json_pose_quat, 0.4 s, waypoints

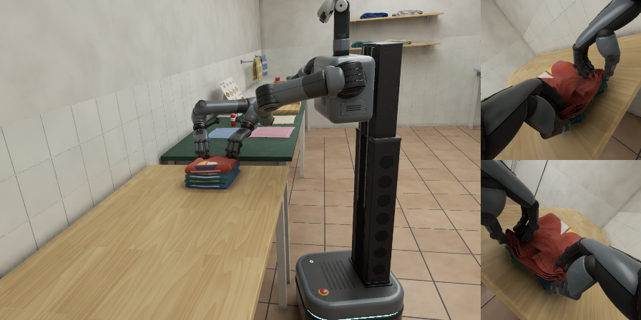R 631 -147 67, -11 18 -98, 8 98 17, 30, tips 17 23 124, 26 70 125, 6 70 124, -15 70 121. L 507 -118 70, 18 6 -98, -60 -78 -16, 23, tips 17 -28 123, 25 -67 124, 6 -67 124, -14 -62 121. Base. Camera 514 1440 586, -2 -94 -33, -100 5 -7
{"right": {"position": [0.631, -0.147, 0.067], "rotation": [0.057, -0.034, -0.994, -0.087], "gripper": 0.030, "thumb": [0.017, 0.023, 0.124], "index": [0.026, 0.070, 0.125], "middle": [0.006, 0.070, 0.124], "ring": [-0.015, 0.070, 0.121]}, "left": {"position": [0.507, -0.118, 0.070], "rotation": [0.057, -0.940, 0.326, -0.078], "gripper": 0.023, "thumb": [0.017, -0.028, 0.123], "index": [0.025, -0.067, 0.124], "middle": [0.006, -0.067, 0.124], "ring": [-0.014, -0.062, 0.121]}, "base": [0.000, 0.000, 0.000]}

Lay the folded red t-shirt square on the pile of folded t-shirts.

{"right": {"position": [0.629, -0.155, 0.067], "thumb": [0.017, 0.024, 0.124], "index": [0.026, 0.069, 0.124], "middle": [0.006, 0.070, 0.125], "ring": [-0.015, 0.071, 0.121]}, "left": {"position": [0.504, -0.126, 0.069], "rotation": [0.056, -0.938, 0.332, -0.078], "thumb": [0.017, -0.029, 0.123], "index": [0.025, -0.068, 0.124]}}
